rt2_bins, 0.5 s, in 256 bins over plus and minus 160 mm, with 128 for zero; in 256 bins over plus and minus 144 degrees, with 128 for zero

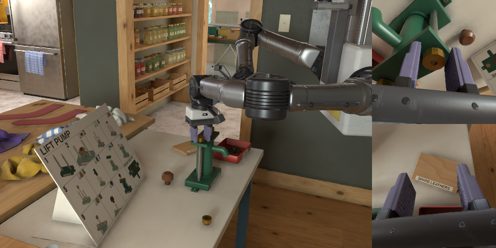R 494 -213 213, 75 -25 -62, -32 -95 0, 57. L 533 109 176, 0 0 -100, 92 39 0, 35. Base. Camera 534 1226 617, 4 -94 -33, -100 -5 3

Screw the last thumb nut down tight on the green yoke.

0 128 128 128 128 128 128 99 128 128 128 128 128 184 160 128 128 128
